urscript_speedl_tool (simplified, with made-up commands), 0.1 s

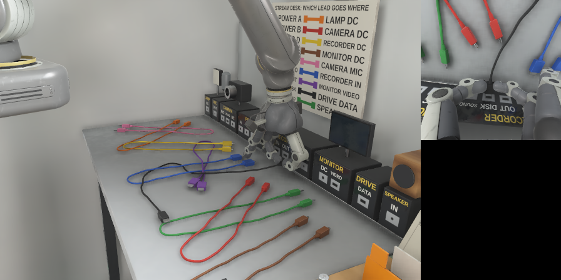R 183 375 860, 12 99 8, -51 -1 86, 11, tips 0 -20 157, 30 109 170, 0 14 160, -30 105 172. Base. Camera 1267, 0 34 94, 100 0 0

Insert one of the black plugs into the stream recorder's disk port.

speedl(in_tool([-0.027, 0.000, 0.003, -0.01, 0.00, -0.04]), a=5)
rq_move(255)
set_thumb([0.000, 0.000, 0.000])
set_index([0.000, 0.000, 0.000])
set_middle([0.000, 0.000, 0.000])
set_ring([0.000, 0.000, 0.000])
set_base([0.000, 0.000, 0.00])
